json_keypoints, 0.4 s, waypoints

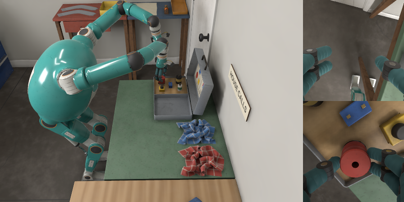R 556 47 67, 0 -1 -100, -54 -84 1, 35, tips 0 -25 145, 12 26 147, -12 27 146. L 563 237 127, 20 3 -98, 15 -99 0, 60, tips 0 39 145, 12 -38 147, -12 -38 147. Base. Camera 461 -1264 1014, 1 75 -66, 100 -4 -2
{"right": {"points": [555.8, 48.2, 186.7, 570.8, 70.0, 66.5, 541.6, 23.9, 66.9], "thumb": [0.0, -25.0, 145.2], "index": [11.5, 26.4, 146.6], "middle": [-11.5, 27.0, 146.3]}, "left": {"points": [538.3, 233.4, 244.8, 568.7, 197.9, 127.3, 556.8, 276.9, 127.5], "thumb": [0.0, 39.1, 145.4], "index": [11.5, -37.7, 146.8], "middle": [-11.5, -37.9, 146.6]}, "base": [0.0, 0.0, 0.000]}

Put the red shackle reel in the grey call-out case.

{"right": {"points": [555.7, 48.1, 180.8, 566.7, 63.6, 60.7, 545.5, 30.1, 61.0], "thumb": [0.0, -11.9, 141.1], "index": [11.5, 15.8, 144.0], "middle": [-11.5, 16.5, 143.7]}, "left": {"points": [538.2, 233.4, 245.0, 568.6, 197.9, 127.4, 556.7, 276.9, 127.7], "thumb": [0.0, 39.6, 145.4], "index": [11.5, -37.6, 146.9], "middle": [-11.5, -37.7, 146.6]}, "base": [-0.2, -0.2, 0.000]}
